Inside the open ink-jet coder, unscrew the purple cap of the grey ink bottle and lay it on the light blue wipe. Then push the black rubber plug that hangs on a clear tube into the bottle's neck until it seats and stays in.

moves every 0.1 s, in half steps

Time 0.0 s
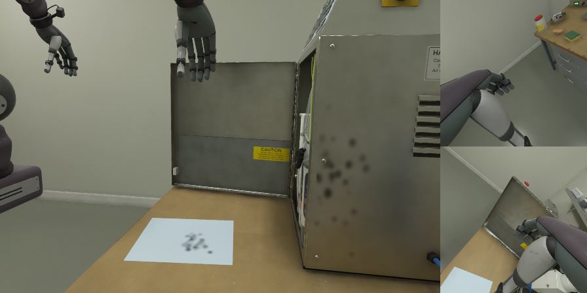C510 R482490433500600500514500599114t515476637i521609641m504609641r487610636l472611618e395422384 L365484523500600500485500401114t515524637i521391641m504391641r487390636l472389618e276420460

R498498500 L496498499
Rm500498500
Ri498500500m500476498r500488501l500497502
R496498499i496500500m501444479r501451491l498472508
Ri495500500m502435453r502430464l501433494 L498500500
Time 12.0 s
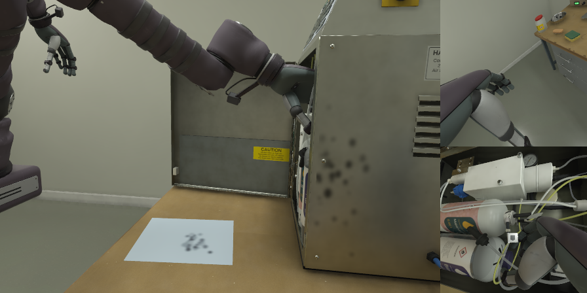C510 R551518397546571447579494561026t516513639i515574641m507535580r491532570l478532563e430454362 L364484523500600500485500401114t515524637i521391641m504391641r487390636l472389618e276420460

Ri503497500
Rt499500500i503496500
Rt499500501i502495500
R503524488t499500501i502495500
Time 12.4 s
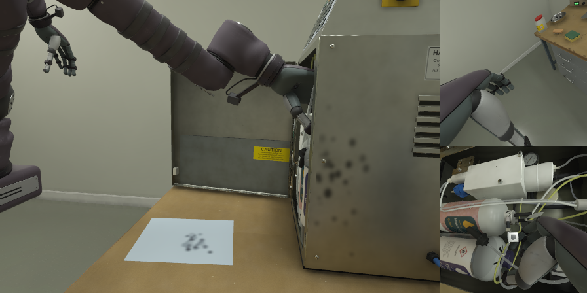C510 R551518397546571447579495561024t515514640i516570641m507535580r491532570l478532563e430454362 L364484523500600500485500401114t515524637i521391641m504391641r487390636l472389618e276420460

Rt500500501i502496500
R502522490492506508500
Rt500501500
R499510498i500501500
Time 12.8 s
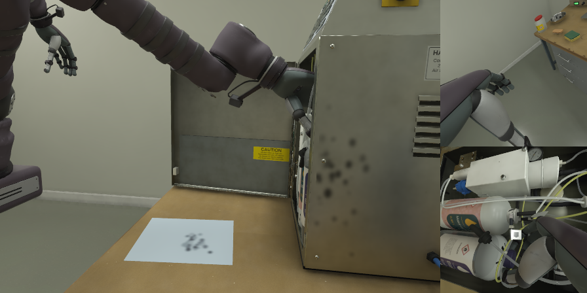C510 R552519396544571445580497560022t515514640i517566640m507535580r491532570l478532563e431453363 L365484523500600500485500401114t515524637i521391641m504391641r487390636l472389618e276420460

hold
Rt500501499 L500500500
R498508500i500502501
R494504500i499502501
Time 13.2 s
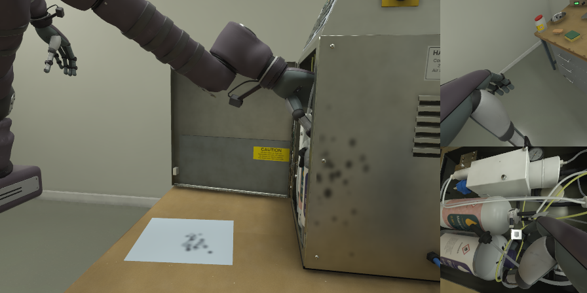C510 R552519396544571445580498560021t515516639i516567641m507535580r491532570l478532563e431453364 L365484523500600500485500401114t515524637i521391641m504391641r487390636l472389618e276420460

R491500502i499502501
R491498502i500502500
Ri500502500
hold
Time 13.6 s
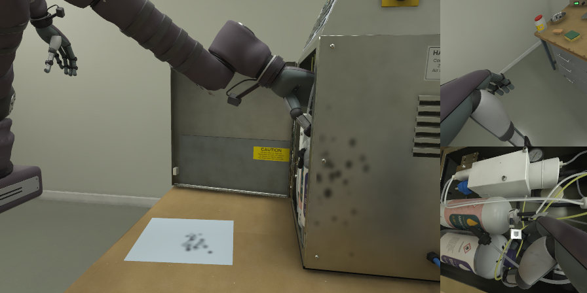C510 R551519396543571444580499560020t515516639i515568641m507535580r491532570l478532563e430452364 L365484523500600500485500401114t515524637i521391641m504391641r487390636l472389618e276420460

hold
R497500505t500499501
R497498505t500504501i500495500
R497496505t500505500i500494500
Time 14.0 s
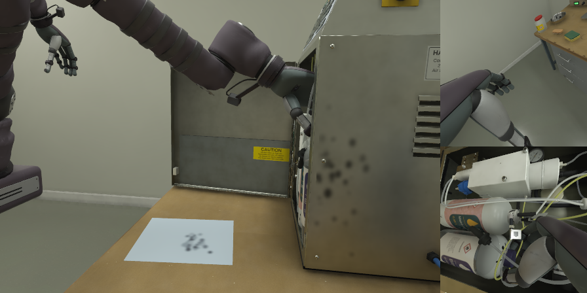C510 R551519396542571444580499559019t515516640i515566641m507535580r491532570l478532563e430452364 L365484523500600500485500401114t515524637i521391641m504391641r487390636l472389618e276420460

Rt500506500i500499500
Rt500510498i501490497
Rt502529492i504471487m500500497r500500497l500500497
Rt504545482i506456475m500500496r500500496
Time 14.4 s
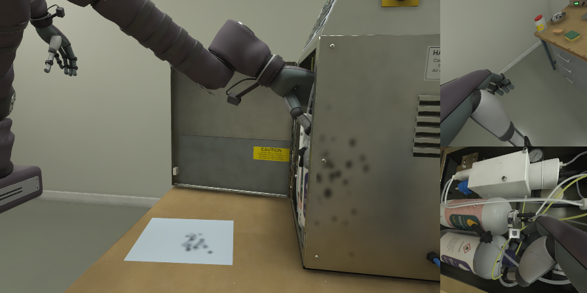C510 R550519396542571444580499559014t516520640i517563641m507535578r491532568l478532561e430451365 L365484523500600500485500401114t515524637i521391641m504391641r487390636l472389618e276420460

R499500504t505550478i507452470m500500496l500500497
R504504501m500500496r500501496l500501497
R509506498m500500496l500501497
R512506495i508450471m500500496r500501497l500501497
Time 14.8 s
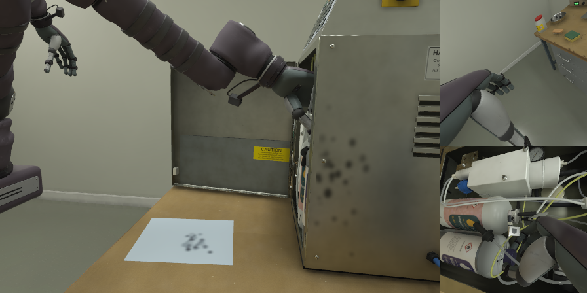C510 R551519396543571444580499560011t515524639i514566640m507535572r491533564l478533557e431452365 L365484523500600500485500401114t515524637i521391641m504391641r487390636l472389618e276420460

R510508494498500501500m500500496r500501497l500501497
R508508494498492501500
R506508493498484501500i508449471m500501496r500501497l500501497
R504508493500478502500 L500500500
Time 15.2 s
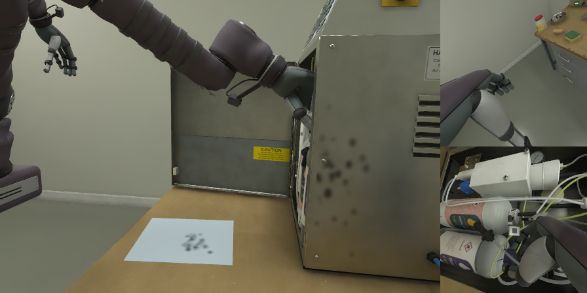C510 R552519395546571446576499565012t515524639i514565640m507536568r491535560l478534553e430453363 L365484523500600500485500401114t515524637i521391641m504391641r487390636l472389618e276420460

R503508495500476502500m500501498r500501497l499501498
R501508494500474500500m500501499r500502498l499501499
R501508494500474500500
R501508494500472500500
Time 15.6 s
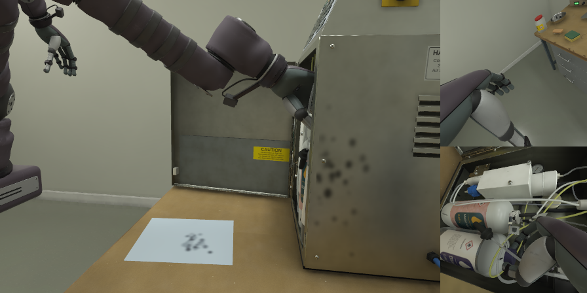C510 R552519395554571454565499576012t516525639i514566640m507537566r491537557l477535552e427453360 L365484523500600500485500401114t515524637i521391641m504391641r487390636l472389618e276420460

R503508497500472502500
R503508497498472500500
R502508499500472500500
R500508498500472500500
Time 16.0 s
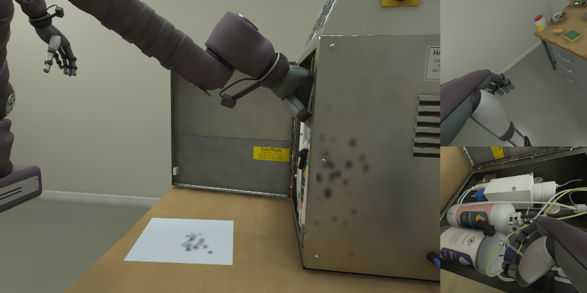C510 R552519394561571463552500585011t517527638i514568640m507537566r491537557l477535552e424451360 L365484523500600500485500401114t515524637i521391641m504391641r487390636l472389618e276420460

R500508498500472502500
R500508498500472500500 L502500500
R502508499500474500500
R502508500500480500500
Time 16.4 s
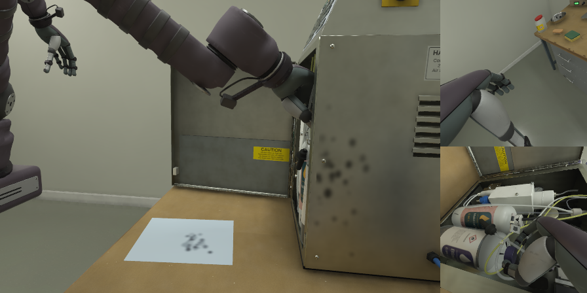C510 R552519394565571472540500592010t518528637i513569640m507537566r491537557l477535552e423445365 L365484523500600500485500401114t515524637i521391641m504391641r487390636l472389618e276420460

hold
R503508503
hold
hold
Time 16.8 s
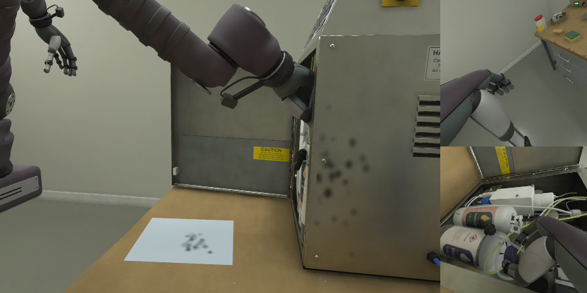C510 R552519394566571474536500593010t519528637i513569640m507537566r491537557l477536552e424443368 L365484523500600500485500401114t515524637i521391641m504391641r487390636l472389618e276420460

hold
hold
hold
hold
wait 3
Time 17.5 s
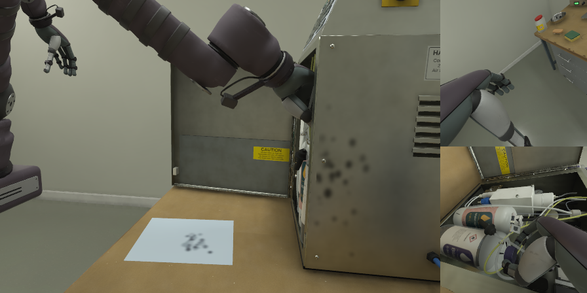C510 R552519394566571475536500593010t519528637i513569640m507537566r491537557l477536552e424443368 L365484523500600500485500401114t515524637i521391641m504391641r487390636l472389618e276420460

hold
hold
hold
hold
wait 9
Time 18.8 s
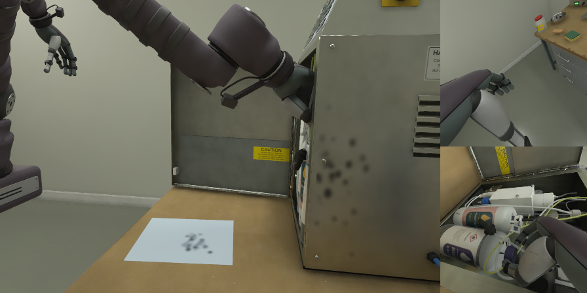C510 R552519394566571475536500593010t519529637i513570640m507537566r491537557l477536552e424443368 L365484523500600500485500401114t515524637i521391641m504391641r487390636l472389618e276420460

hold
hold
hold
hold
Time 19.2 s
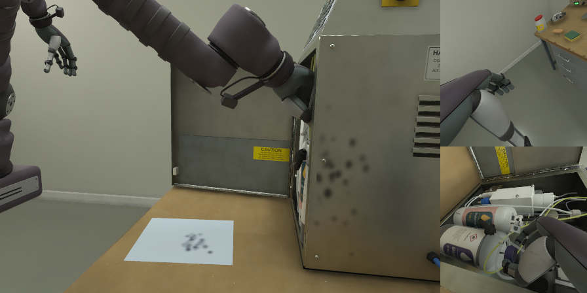C510 R552519394566571475536500593010t519529637i513570640m507537566r491537557l477536552e424443368 L365484523500600500485500401114t515524637i521391641m504391641r487390636l472389618e276420460

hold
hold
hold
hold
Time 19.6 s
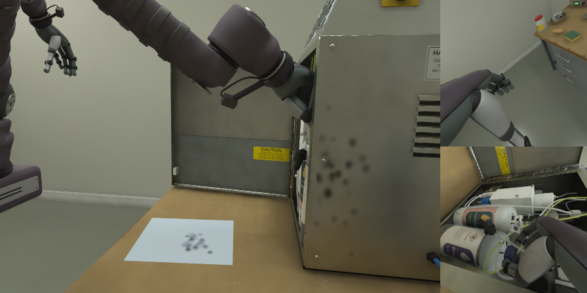C510 R552519394566571475536500593010t519529637i513570640m507537566r491537557l477536552e424443368 L365484523500600500485500401114t515524637i521391641m504391641r487390636l472389618e276420460

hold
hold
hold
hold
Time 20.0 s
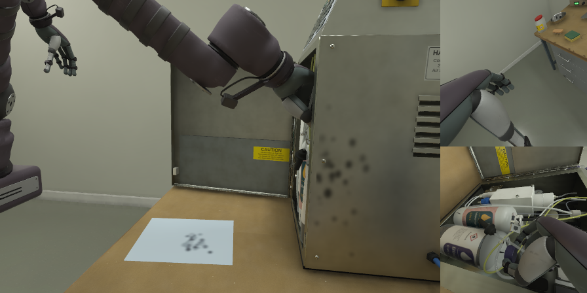C510 R552519394566571475536500593009t519530637i513571640m507537566r491537557l477536552e424443368 L365484523500600500485500401114t515524637i521391641m504391641r487390636l472389618e276420460

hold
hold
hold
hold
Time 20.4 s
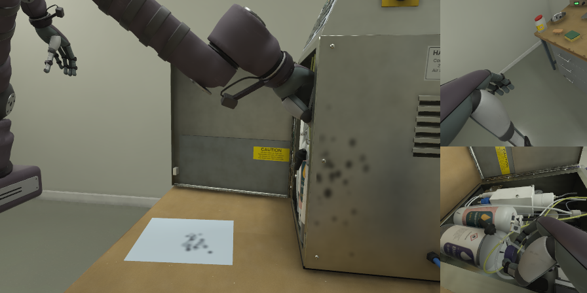C510 R552519394566571475536500593009t519530637i513571640m507537566r491537557l477536552e424443368 L365484523500600500485500401114t515524637i521391641m504391641r487390636l472389618e276420460

Rt501537484i508450476
Rt499521494i506461486m500499504r500498504l501498503
Rt497496501i503486497m500498511r500499507l501497508
Rt496484503i501500500m500500510r500497511l500499507
